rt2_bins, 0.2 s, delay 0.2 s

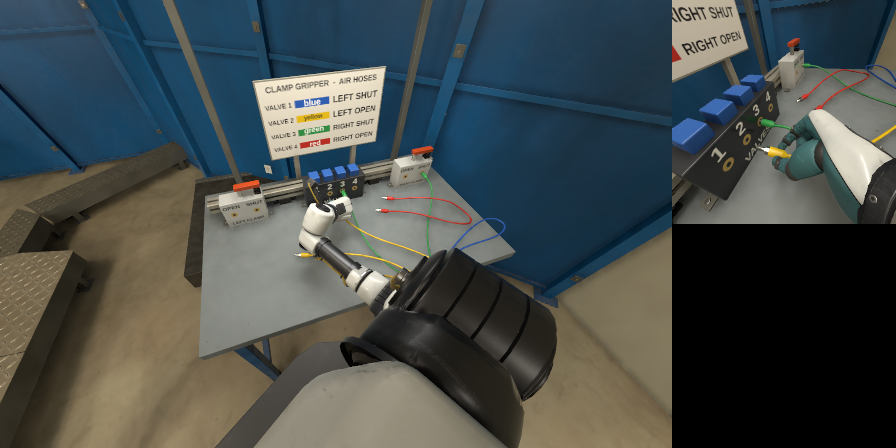R 461 -520 71, 61 -32 -72, -42 -91 4, 4, tips 16 33 125, 16 58 126, 7 45 62, -10 43 56, -22 42 51. Base. Head -48 49. Camera 43 -63 688, 44 -49 -76, -74 -67 0

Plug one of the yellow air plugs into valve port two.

0 130 127 128 130 131 127 255 128 128 128 128 128 128 128 128 128 128 128 128 128 128 128 128 128 128 128 128
